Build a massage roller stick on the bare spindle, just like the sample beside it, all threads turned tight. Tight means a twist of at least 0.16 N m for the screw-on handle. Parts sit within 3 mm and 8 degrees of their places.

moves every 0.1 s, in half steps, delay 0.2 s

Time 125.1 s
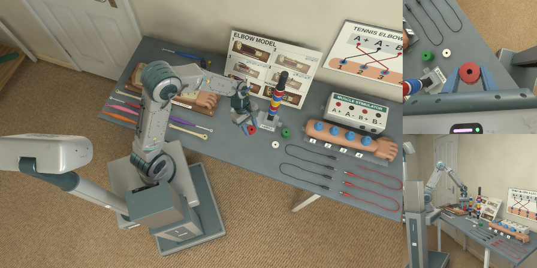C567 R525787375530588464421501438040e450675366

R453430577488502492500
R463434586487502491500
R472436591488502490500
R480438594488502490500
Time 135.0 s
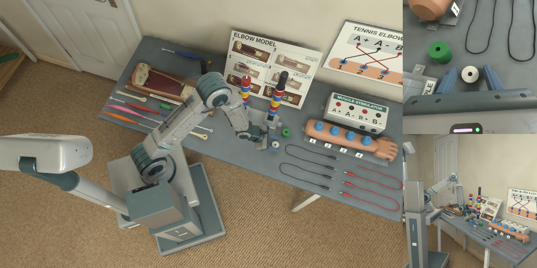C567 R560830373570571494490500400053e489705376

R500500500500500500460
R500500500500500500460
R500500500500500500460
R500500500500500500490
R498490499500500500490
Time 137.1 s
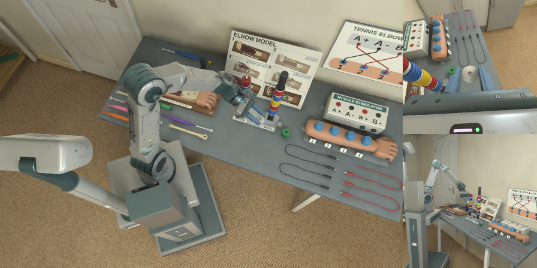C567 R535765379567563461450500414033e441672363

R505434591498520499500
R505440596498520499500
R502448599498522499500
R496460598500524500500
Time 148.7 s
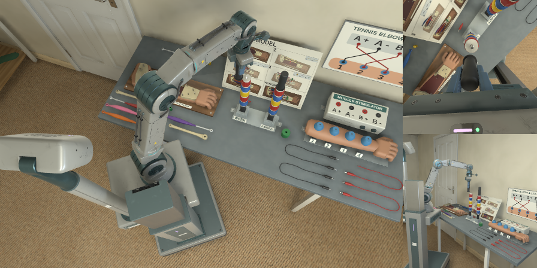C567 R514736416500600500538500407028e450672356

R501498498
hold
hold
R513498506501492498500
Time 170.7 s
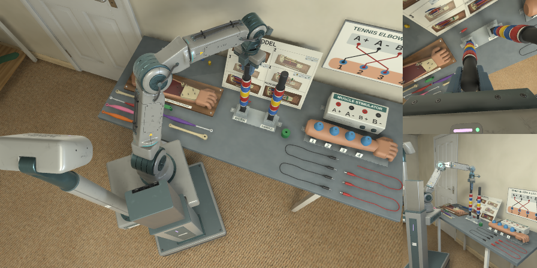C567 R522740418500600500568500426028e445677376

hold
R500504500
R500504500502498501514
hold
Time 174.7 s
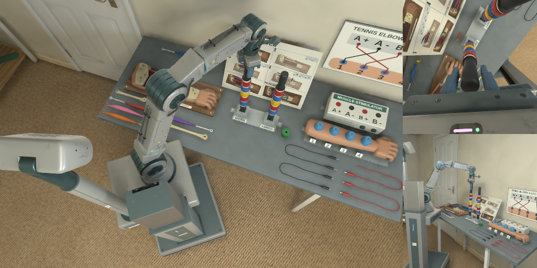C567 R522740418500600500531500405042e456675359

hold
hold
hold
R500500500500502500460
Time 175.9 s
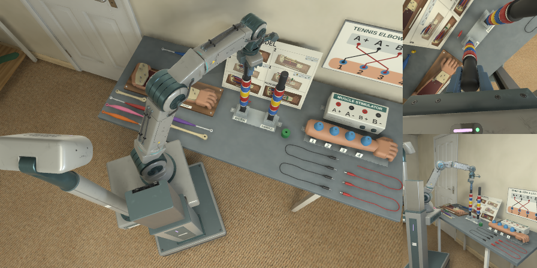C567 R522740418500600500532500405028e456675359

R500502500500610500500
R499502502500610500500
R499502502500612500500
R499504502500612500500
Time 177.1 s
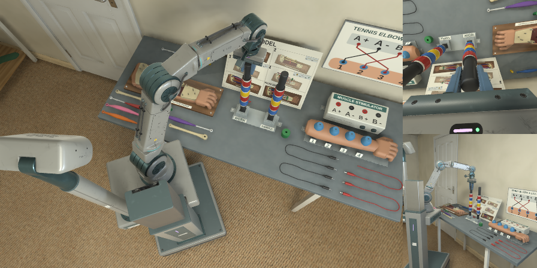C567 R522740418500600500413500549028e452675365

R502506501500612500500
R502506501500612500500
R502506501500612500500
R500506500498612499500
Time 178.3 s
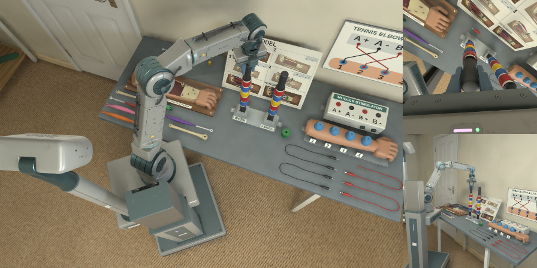C567 R522741418500600500598500520028e447676372

R500506500499610502500
R500506500499604502500e495504511
R500506500499590502500
R500506500500562500500
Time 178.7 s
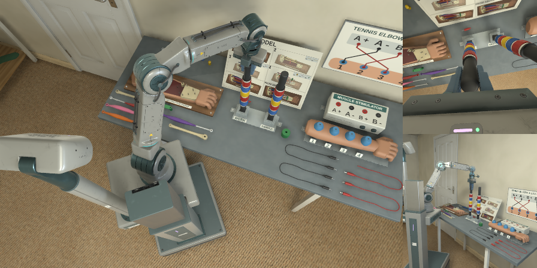C567 R522741418500600500583500444028e445677375

R500506500500530500500
hold
R500506500
hold
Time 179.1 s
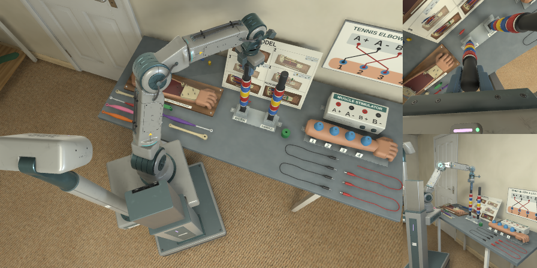C567 R522741418501600500557499418028e444677377

R500506500501500503514
hold
hold
hold
R498498499501480498500
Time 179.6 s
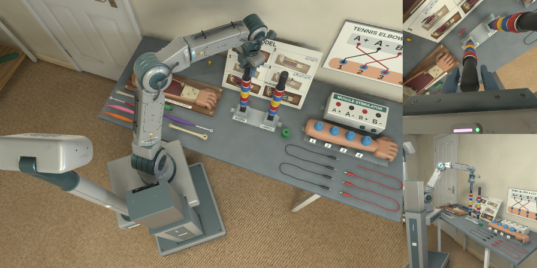C567 R522741418499600500557500418042e445678377

R500500500501442498500
R500498500500410500500
R500498500500394500500
R500500500500388500500
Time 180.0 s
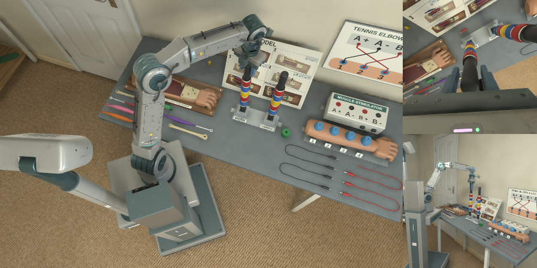C567 R522741418500600500577500436042e445677376

R500500500500386500500
R500498500500386500500
R500498500500386500500
R498500499500386500500
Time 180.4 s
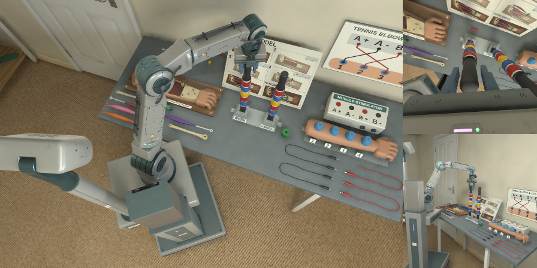C567 R522741418500600500599500512042e447677373

R500500500500386500500
R500500500500396500500
R500498500500410500500
R500500500500438500500
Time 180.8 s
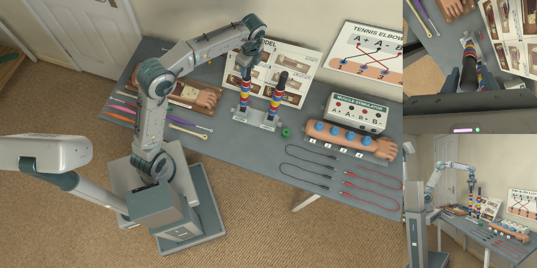C567 R522741418500600500559500581042e448676370

R500500500500470500500
R500500500
hold
hold
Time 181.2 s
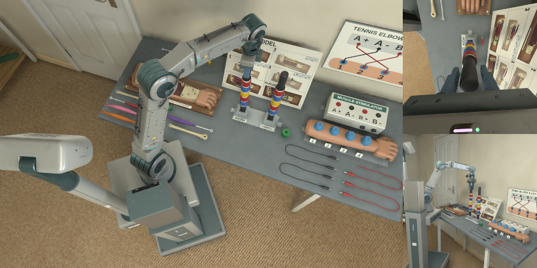C567 R522741418500600500525500597042e449676369

R500500500500500500460
R500500500500500500460
R500500500502500501472
hold
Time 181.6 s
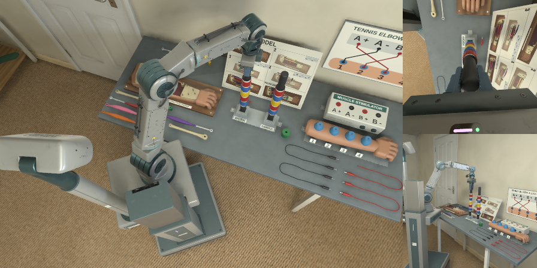C567 R522741418500600500525500597028e449676369

R500500500500522500500
R499500502500560500500
R499500502500592500500
R500500500500608500500
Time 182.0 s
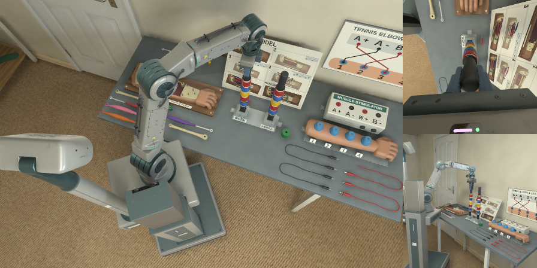C567 R522741418500600500535500594028e449676369

R500502500499616502500
R499502502500620500500
R502502501500620500500e495502508
R499502502499620502500
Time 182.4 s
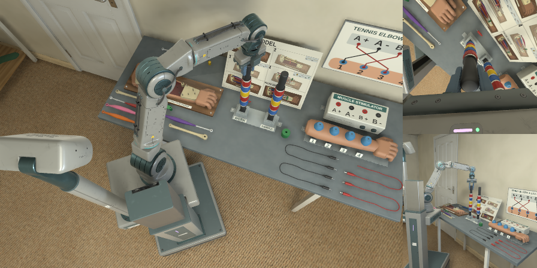C567 R522741418500600500589500545029e448676371

R502504501500620500500
R500504500500620500500
R500504500500608500500
R500504500499586502500
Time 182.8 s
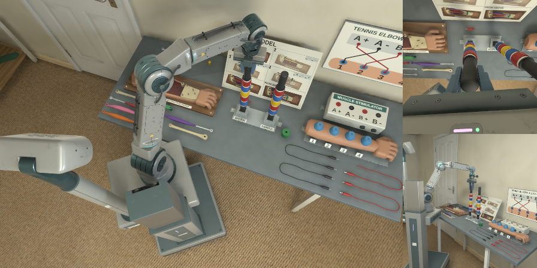C567 R522741418500600500593500464029e446677374

R500504500499560502500
R500504500499538502500
R500504500499522502500
hold
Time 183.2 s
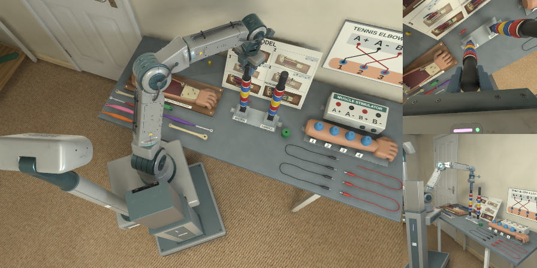C567 R522741418500600500563500422028e444677376

hold
R500502500500504500514
hold
R500502500
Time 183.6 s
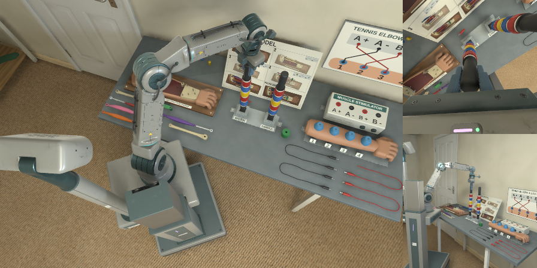C567 R522741418500600500559500419028e444678377

hold
hold
hold
R498480499500500500518
R498456499
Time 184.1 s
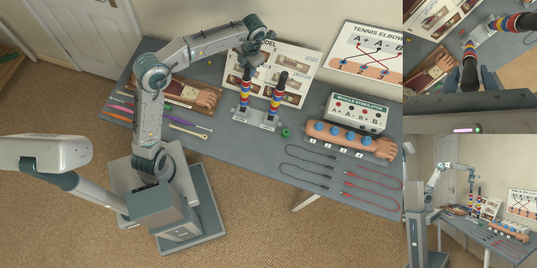C567 R522741418500600500557500418042e444678377

R498436496
R494432494
R488440490
R479454484
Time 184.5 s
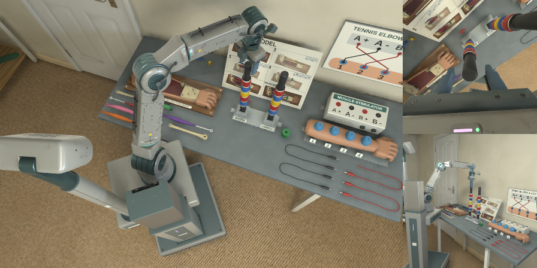C567 R522732418500600500557500418060e444677376

R465466473
R452474460e457476460
R447482456e447478461
R450490460e450482463
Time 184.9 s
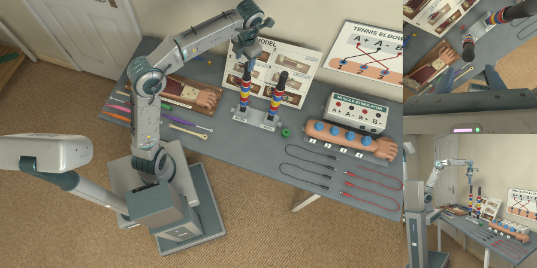C567 R517722413500600500557500418060e441675371

R460496469e462486471
R472498477501500503500e473492480
R486498489e487496491
R496500495e496500500
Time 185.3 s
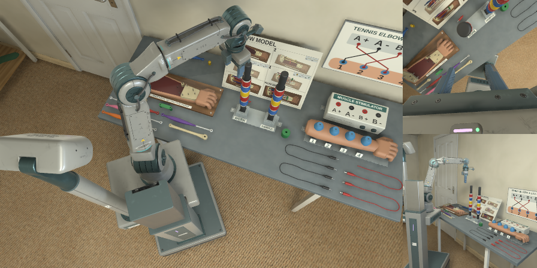C567 R507720406500600500557500418060e431670363

hold
hold
hold
hold
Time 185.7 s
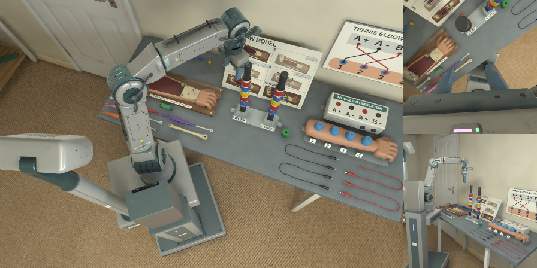C567 R506720404499600500557501418060e429670362

hold
hold
hold
hold
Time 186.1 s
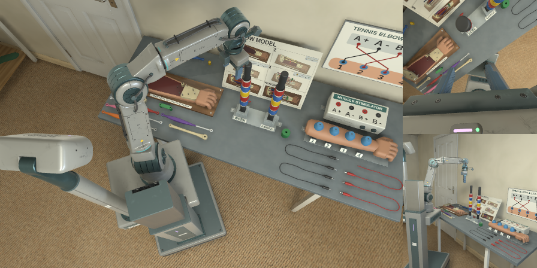C567 R506720405499600500557501418060e429670362

hold
hold
hold
hold
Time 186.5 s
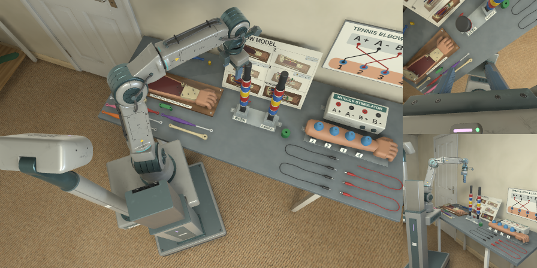C567 R506720405499600500557501418060e429670362

done
